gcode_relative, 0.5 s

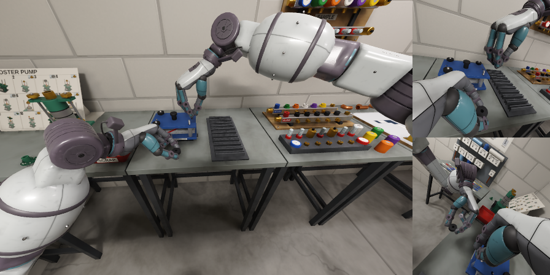R 730 36 997, 0 1 -100, -15 99 1, 0, tips 22 50 153, 33 64 155, 8 63 154. L 620 98 903, 3 -71 -71, -100 -5 0, 11, tips 21 -37 153, 23 -81 154, 9 -56 79. Base. Head -1 37. Camera 270 -2 1228, 79 -2 -61, -3 -100 0

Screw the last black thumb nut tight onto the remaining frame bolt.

T2 G91 G1 X0.0 Y0.0 Z0.0 A0.0 B0.0 C0.0 S0.0
M100 (base) 56.5 -5.4 2.9
